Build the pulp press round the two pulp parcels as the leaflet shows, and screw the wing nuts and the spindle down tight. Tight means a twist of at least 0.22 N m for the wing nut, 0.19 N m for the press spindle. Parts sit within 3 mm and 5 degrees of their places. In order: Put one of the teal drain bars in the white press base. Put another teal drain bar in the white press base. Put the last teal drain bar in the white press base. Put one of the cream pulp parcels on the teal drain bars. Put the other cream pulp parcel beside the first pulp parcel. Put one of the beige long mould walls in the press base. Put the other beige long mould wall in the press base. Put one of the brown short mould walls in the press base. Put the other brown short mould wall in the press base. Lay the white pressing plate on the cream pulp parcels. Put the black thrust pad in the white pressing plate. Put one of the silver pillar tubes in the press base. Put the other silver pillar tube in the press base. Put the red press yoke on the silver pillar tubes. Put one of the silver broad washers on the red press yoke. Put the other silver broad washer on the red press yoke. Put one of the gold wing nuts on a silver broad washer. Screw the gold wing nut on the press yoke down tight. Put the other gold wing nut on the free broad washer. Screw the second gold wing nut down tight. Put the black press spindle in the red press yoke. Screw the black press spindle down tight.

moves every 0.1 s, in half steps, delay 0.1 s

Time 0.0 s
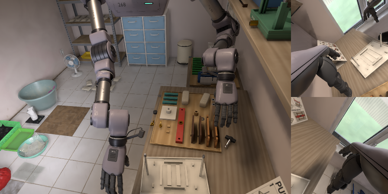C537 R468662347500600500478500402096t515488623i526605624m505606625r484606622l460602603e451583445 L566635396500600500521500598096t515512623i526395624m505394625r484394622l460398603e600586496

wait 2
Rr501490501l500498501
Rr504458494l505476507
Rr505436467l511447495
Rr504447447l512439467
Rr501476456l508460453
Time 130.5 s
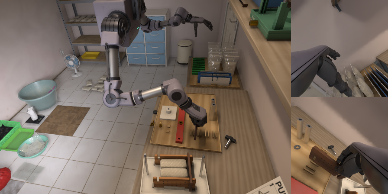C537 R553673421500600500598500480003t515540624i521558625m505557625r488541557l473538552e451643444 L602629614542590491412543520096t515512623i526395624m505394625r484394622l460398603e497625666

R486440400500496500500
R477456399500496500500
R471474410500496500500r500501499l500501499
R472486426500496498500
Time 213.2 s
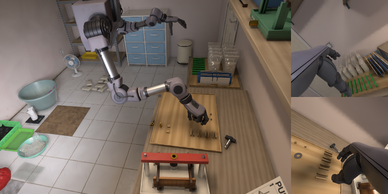C537 R558684439500600500591500458050t515514624i523579626m505579625r489540566l473538560e456651464 L558629634543590498410543504096t515512623i526395624m505394625r484394622l460398603e445625667

R554548588502450500500
R551544580500456498500
R544540574500460500500
R535530557500468500500
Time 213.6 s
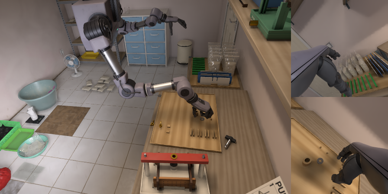C537 R569694457500600500600500491050t515514624i523579626m505579625r489540566l473538560e465651476 L558629634543590498410543504096t515512623i526395624m505394625r484394622l460398603e445625667

R522518536500480500500
R509510516500490498500
R503504507
R500502500
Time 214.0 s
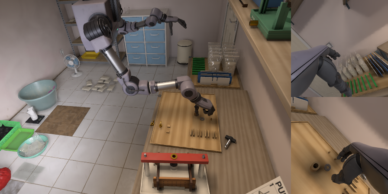C537 R573697464500600500600500504050t515514624i523579626m505579625r489540565l473538560e470650480 L558629634543590498410543504096t515512623i526395624m505394625r484394622l460398603e445625667

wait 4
Ri500501500
Rt500494501i501508501m500490497
Rt500485501i502517501m500472479
Rt500478499i502522499m500466460
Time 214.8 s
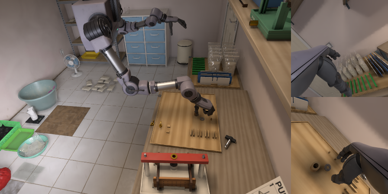C537 R573698464500600500600500504053t515511625i524584626m505574623r489540565l473538560e470650480 L558629634543590498410543504096t515512623i526395624m505394625r484394622l460398603e445625667

Rt501480498i502517498m500477460
Rt500487498m500491473
Rm500498487
Ri500501500m500499493
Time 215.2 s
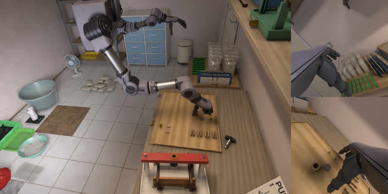C537 R573698464500600500600500504070t515489623i526604625m505544580r489540565l473538560e470650480 L558629634543590498410543504096t515512623i526395624m505394625r484394622l460398603e445625667

Rm500500496
hold
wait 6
R500506502t500508502i500498501
R501512504t500511502i499495501
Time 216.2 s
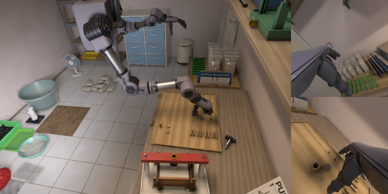C537 R573698464500600500600500504071t515488623i526604625m505544574r489540565l473538560e470650480 L558629634543590498410543504096t515512623i526395624m505394625r484394622l460398603e445625667

R501516504t500513502i499491501
R501514504t500512498i499490500
R501514504t500511493i499490498
R501514504t500509490i499490494
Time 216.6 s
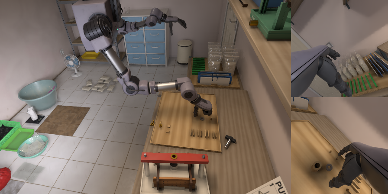C537 R573700465500600500600500504053t515501625i525595626m505544574r489540565l473538560e471650481 L558629634543590498410543504096t515512623i526395624m505394625r484394622l460398603e445625667

R501514504t500509487i499490489
R501514504502498502500t500509490i499490487
R501516504t500510493i499491489
R502514502500500500500t500504497
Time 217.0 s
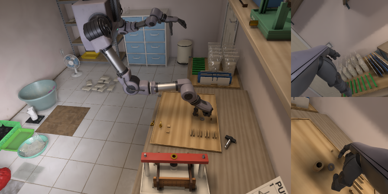C537 R573704466499600500600501505033t515514611i524580615m505544574r489540565l473538560e471650482 L558629634543590498410543504096t515512623i526395624m505394625r484394622l460398603e445625667

R501514504t500503499i500497498
R501514504
R502514502t501504500i500498500m500500499l500500499
R502514502t500501500i500499500m500500499l500499500
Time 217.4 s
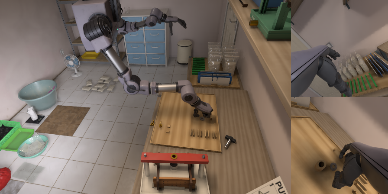C537 R574707467499600500600501505024t515520608i523575609m505544574r489540565l473538560e472649482 L558629634543590498410543504096t515512623i526395624m505394625r484394622l460398603e445625667

R500516502i500499500m500499500
R500520502t500502499i500496499m500500499r500500499l500500499
R500528502t500499500i500499500m500500501r500500501l500501500
R500530502t500502499i500497499m500500499r500500499l500500499
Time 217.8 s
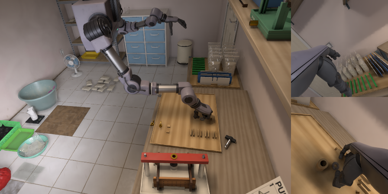C537 R574710467499600500600501505022t515521608i523573609m505543574r489540565l473537559e473649483 L558629634543590498410543504096t515512623i526395624m505394625r484394622l460398603e445625667

R500520500t500499501i500501501m500500501r500500501l500500501
R500506500
hold
Rt500501500i500499501
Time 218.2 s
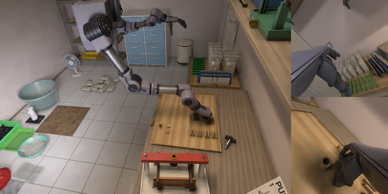C537 R574714467500600501600500505020t516522608i523571609m505543574r489540566l473538560e474649483 L558629634543590498410543504096t515512623i526395624m505394625r484394622l460398603e445625667

Rt500504500i500496500
Ri500495500
Rt500504500i500495500
Ri500495500
Ri500496500
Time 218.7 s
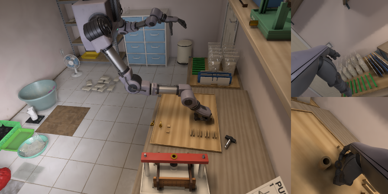C537 R574714467500600500600500505014t516525608i523567609m505543574r489540566l473538560e473649483 L558629634543590498410543504096t515512623i526395624m505394625r484394622l460398603e445625667

Rt500501500i500496500
Rt500498500i500499500
Rt500501499i500498499m500500498r500500498l500500498
Rt500502499i500497499m500500497r500500497
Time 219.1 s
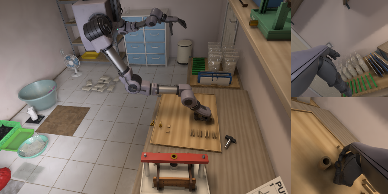C537 R574714467500600500600500505012t516526608i522564609m505543574r489540566l473538560e473649483 L558629634543590498410543504096t515512623i526395624m505394625r484394622l460398603e445625667

Rt500504499i500496499m500500497l500500497
Rt500504499m500500497r500500497
Rm500500497r500500497l500500498
Rm500500497l500500498
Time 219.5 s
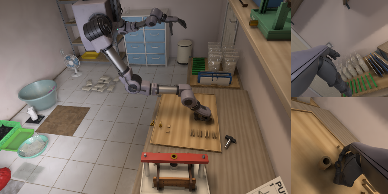C537 R574714467500600500600500505012t516526608i522563609m505543571r489540563l473538557e473649483 L558629634543590498410543504096t515512623i526395624m505394625r484394622l460398603e445625667

Rm500500497r500500497l500500498
R500500500
R500498500m500500497r500501498l500501498
R500494500
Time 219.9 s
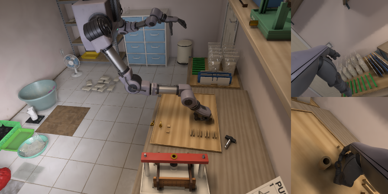C537 R574714467499600500600501505012t516527608i522563609m505543567r489541559l473538555e473649483 L558629634543590498410543504096t515512623i526395624m505394625r484394622l460398603e445625667

R500488500
R500482500m500501499r500501499l500501499
R500482498
R500490500
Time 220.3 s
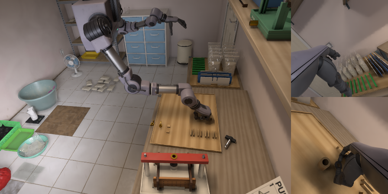C537 R574712467500600500600500505012t515527608i522563610m505544565r488542558l473539553e473649483 L558629634543590498410543504096t515512623i526395624m505394625r484394622l460398603e445625667

hold
hold
hold
R495488481500502500500
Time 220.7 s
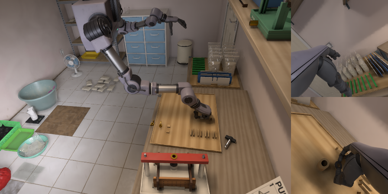C537 R574710467499600500600501505012t515527608i522563610m505544565r488542558l472539553e473649483 L558629634543590498410543504096t515512623i526395624m505394625r484394622l460398603e445625667

R489476458500504500500
R480462428500508500500
R477452411500510500500
R472444400500512500500
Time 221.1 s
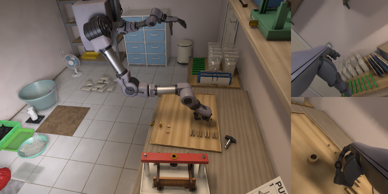C537 R571705457500600500600500501012t515527608i522563610m505544565r488542558l472539553e470650477 L558629634543590498410543504096t515512623i526395624m505394625r484394622l460398603e445625667

R471440396500512500500
R471442396500512500500
R469440393500512500500
R469440393500512502500
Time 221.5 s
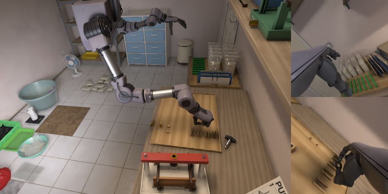C537 R565692435500600500600500492012t515527608i522563610m505544565r488542558l472539553e464648460 L558629634543590498410543504096t515512623i526395624m505394625r484394622l460398603e445625667

R469440393500512502500
R473442396500512500500
R471442396500512500500
R471442396500512500500
